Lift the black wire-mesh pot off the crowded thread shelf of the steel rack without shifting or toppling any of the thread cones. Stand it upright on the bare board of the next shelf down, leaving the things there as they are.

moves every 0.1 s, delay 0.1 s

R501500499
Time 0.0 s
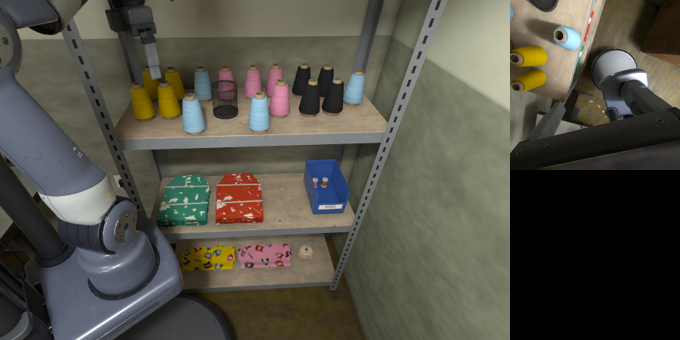C540 R439559408501600501564500423110e420521328

R504502500500502500500
R509505500500504500500
R518511501500508500500
R528518502500512500500
R535522503500515500500
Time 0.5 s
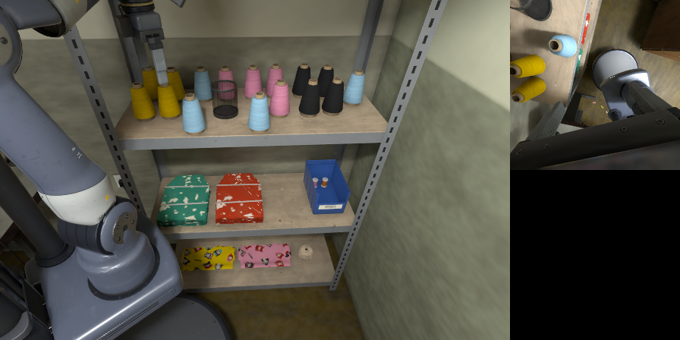C540 R447564409500600500554500416110e420521330

R538524503500517500500
R538525505500518500500
R539526507500518500500
R538525514500518500500
R535524523500517499500
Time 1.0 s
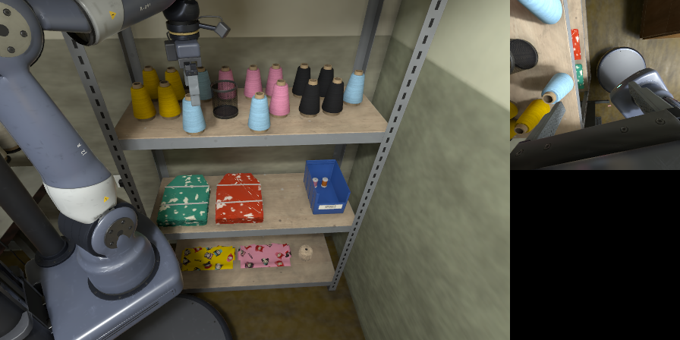C540 R468578413499600500523500403110e424521341

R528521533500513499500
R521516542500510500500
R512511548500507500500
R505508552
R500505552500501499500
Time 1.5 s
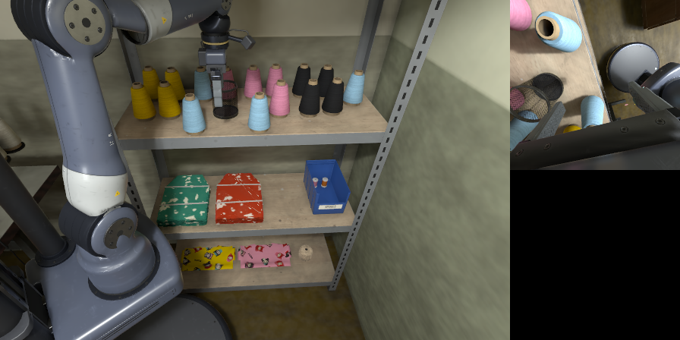C540 R478586437499600499506499400110e437524363

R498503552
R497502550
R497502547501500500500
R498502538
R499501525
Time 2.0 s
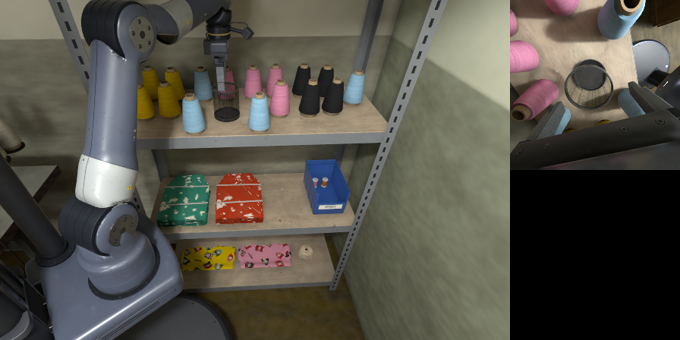C540 R477588463500600499505499400110e443535386

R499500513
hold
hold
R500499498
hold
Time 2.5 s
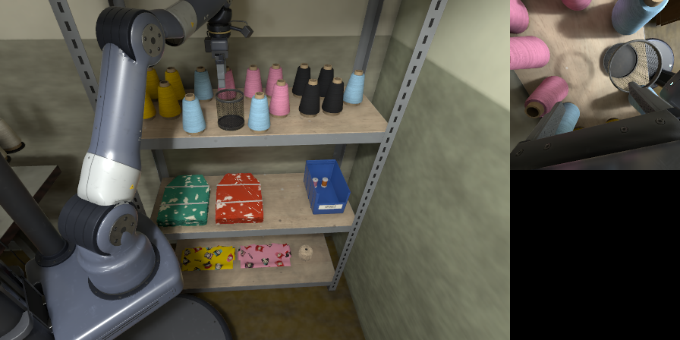C540 R476588467500600500505500400110e444537389

hold
R500498497
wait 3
R503499493
R505499485
R508499475
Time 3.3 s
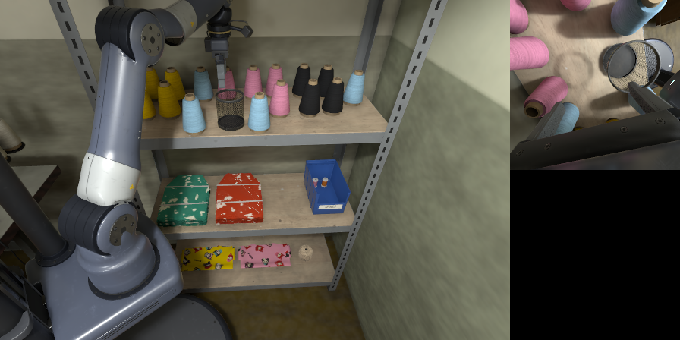C540 R477588465500600500505500400110e444536386

R510500468
R511500467
R510501470
R507505479
R504511487
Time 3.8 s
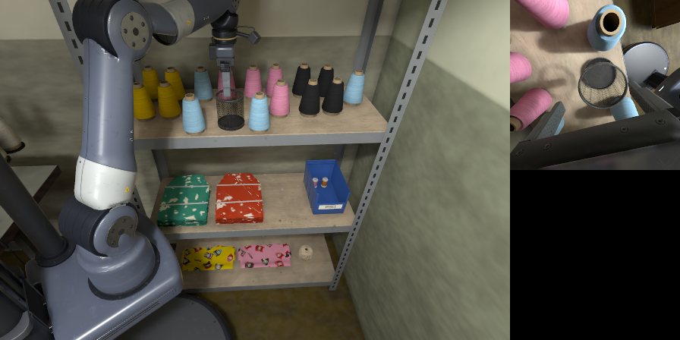C540 R482589450500600500505500400110e442529375

R502520494
R501525497500500500469
R500522499
R500515499
R499508499
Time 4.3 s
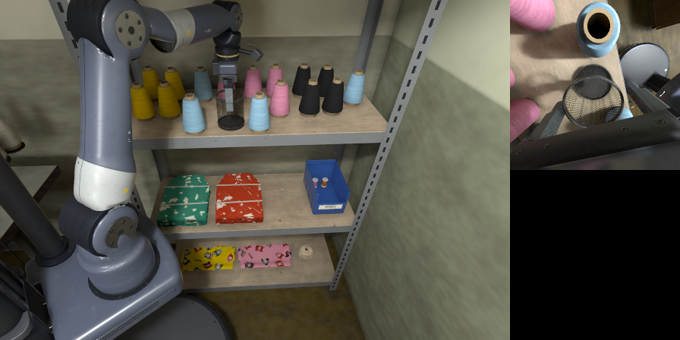C540 R483600448500600500505500400096e443529375

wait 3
R500500499500500500492
hold
hold
R500492499
R500484498
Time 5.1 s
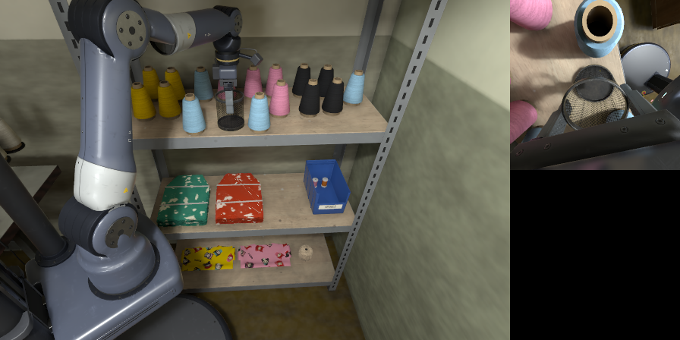C540 R483600448500600500505500400085e443529374

R500475497
R500471493
R499477484
R499485474
R499492462
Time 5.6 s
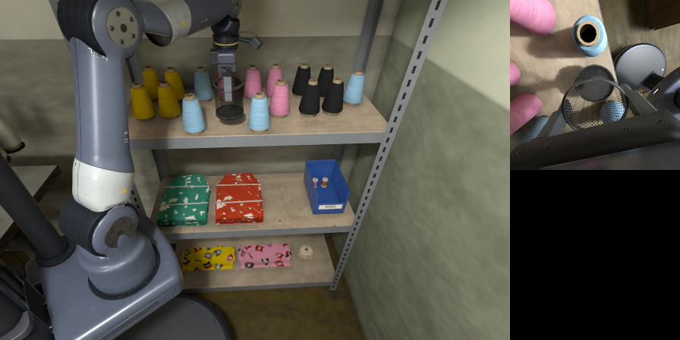C540 R483589442500600500505500400085e440526368

R498497452
R498499448
R498501448
R502506454
R506512462
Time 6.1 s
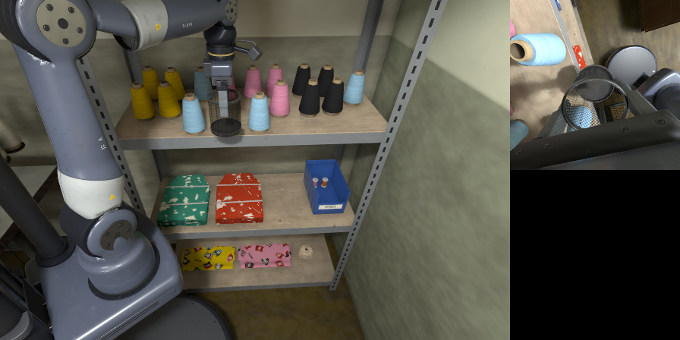C540 R482589415500600500505500400085e430521349

R512521473
R518530482
R523538492
R526542498
R527544500
